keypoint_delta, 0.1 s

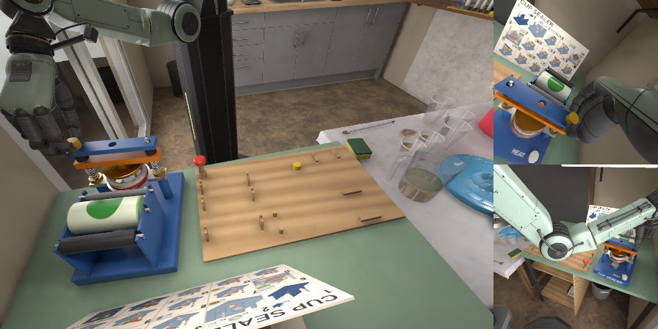R -380 295 388, -2 100 0, 8 0 -100, 28, tips 19 32 149, 31 79 150, 8 79 150, -13 48 79. Camera 1328, -1 69 72, 100 1 0

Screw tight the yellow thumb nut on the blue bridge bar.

R498500500490501492518501508t500503500i500499500m500497500r500500500
